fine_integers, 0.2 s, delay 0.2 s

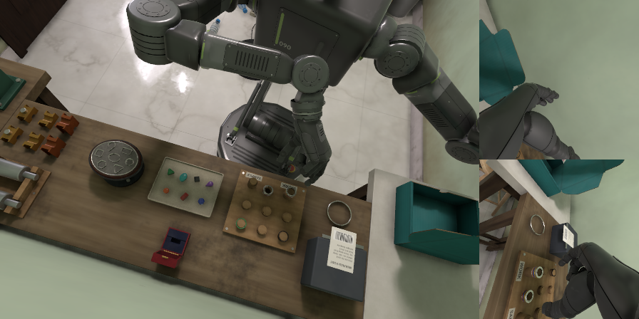R 410 141 120, 48 -12 -87, 25 97 0, 47, tips 15 4 125, 15 89 126, 6 43 75, -10 40 66, -22 39 60. L 358 384 379, 85 -51 10, -51 -77 38, 96, tips 15 12 123, 21 -106 124, 4 -106 125, -13 -107 122, -28 -104 102. Camera 686 82 685, -38 -11 -92, -48 87 9
40994,14100,12024,3369,26010,-849,4685,1491,412,12481,1539,8852,12580,566,4341,7518,-968,4028,6610,-2150,3908,5960,35788,38446,37866,17488,-1326,17296,9600,1500,1195,12310,2112,-10563,12425,400,-10616,12531,-1257,-10691,12154,-2816,-10435,10223

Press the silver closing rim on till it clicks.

37384,12805,15395,3375,26013,-901,4713,1487,423,12483,1495,8790,12575,562,4319,7509,-971,4050,6572,-2153,3908,5950,35785,38455,37823,17496,-1325,17287,9600,1500,1194,12310,2112,-10562,12425,400,-10616,12531,-1257,-10691,12154,-2816,-10435,10224
